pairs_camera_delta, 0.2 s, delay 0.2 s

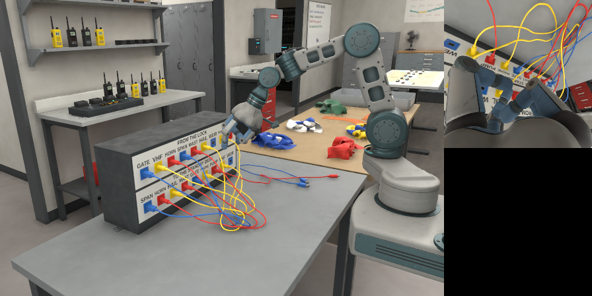R 31 -8 1190, -47 83 29, -62 -9 -78, 34, tips 0 -25 127, -23 0 98, 0 29 158, -29 0 157. Base. Camera 571, -2 -95 -31

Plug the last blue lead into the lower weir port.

position x=+50 y=-4 z=+25 rotation rx=-1.0 ry=-24.1 rz=-9.2 thumb thumb_x=+0 thumb_y=+0 thumb_z=+0 index index_x=+0 index_y=+0 index_z=+0 middle middle_x=+0 middle_y=+0 middle_z=-1 ring ring_x=+0 ring_y=+0 ring_z=+0 | base forward=+0 left=+0 turn_left=+0.0
